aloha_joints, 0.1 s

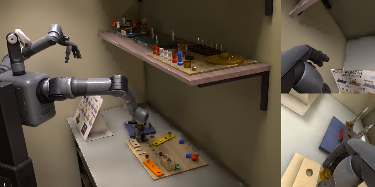R joints 59 83 -97 97 122 -14 -42, 522 -378 846, -1 1 -100, 79 62 0, 30, tips 16 23 124, 26 70 125, 6 70 125, -13 40 67. L joints 82 58 -44 117 71 -102 69, 556 88 1315, 0 0 -100, -100 0 0, 96, tips 17 13 122, 29 -106 123, 6 -107 125, -18 -107 121. Torso joints 740. Base. Camera -1045 -1360 1779, 81 49 -33, 49 -87 -7
[1.428, 1.009, -0.771, 2.034, 1.234, -1.774, 1.206, 1.00, 0.017, 0.013, 0.122, 0.029, -0.106, 0.123, 0.006, -0.107, 0.125, -0.018, -0.107, 0.121, 1.032, 1.457, -1.699, 1.697, 2.136, -0.239, -0.727, 0.32, 0.016, 0.023, 0.124, 0.026, 0.070, 0.125, 0.006, 0.070, 0.125, -0.013, 0.040, 0.067, 0.740, 0.000, 0.000, 0.000]

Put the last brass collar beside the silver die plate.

[1.428, 1.009, -0.771, 2.034, 1.234, -1.774, 1.206, 1.00, 0.017, 0.013, 0.122, 0.029, -0.106, 0.123, 0.006, -0.107, 0.125, -0.018, -0.107, 0.121, 1.032, 1.457, -1.699, 1.697, 2.135, -0.239, -0.727, 0.24, 0.016, 0.030, 0.124, 0.026, 0.065, 0.125, 0.006, 0.065, 0.125, -0.013, 0.040, 0.067, 0.740, 0.000, 0.000, 0.000]
